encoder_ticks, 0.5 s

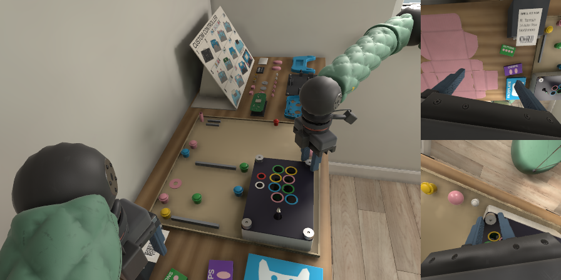R joints 87 45 -89 123 -93 91 -154, 630 -115 870, 0 0 -100, -79 61 0, 32. L joints 106 62 -93 105 100 -98 43, 742 394 1043, 0 0 -100, 0 -100 0, 110. Torso joints 551. Base. Camera 514 461 1447, 46 -61 -65, -84 -52 -11
3038,2557,1041,3444,995,3078,294,32,3256,2753,985,3238,3184,930,2539,110,551,0,0,2048

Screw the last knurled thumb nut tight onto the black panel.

3034,2559,1046,3447,992,3078,680,0,3256,2753,985,3238,3184,930,2539,110,550,0,0,2048
